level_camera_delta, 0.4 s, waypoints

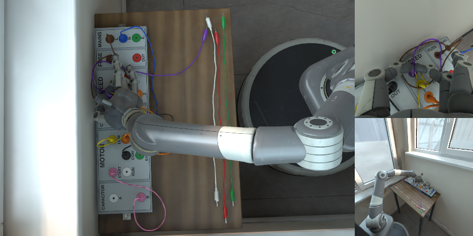R -227 1299 228, -52 69 51, 56 -17 81, 4, tips 0 -16 159, 30 100 174, 0 11 160, -30 95 176. Base. Camera 1373, -1 99 12, 100 1 0

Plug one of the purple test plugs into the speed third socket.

R498497501503497506496t500507496i500500499m500490494r500500500
